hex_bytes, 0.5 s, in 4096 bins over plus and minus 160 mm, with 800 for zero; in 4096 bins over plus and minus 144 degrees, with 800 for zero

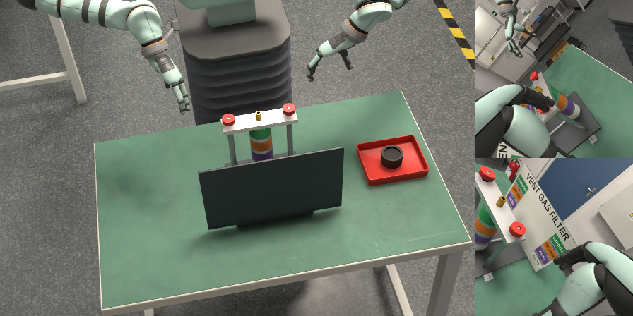R -242 1202 1276, 0 100 0, 49 0 -87, 81, tips 13 -11 103, 18 88 105, 3 89 105. L 132 1203 1338, 0 100 0, 97 0 24, 81, tips 13 10 103, 18 -88 105, 4 -89 106. Base. Camera 1479, -6 75 66, 100 8 0

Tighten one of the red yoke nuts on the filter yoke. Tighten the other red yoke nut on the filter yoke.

done
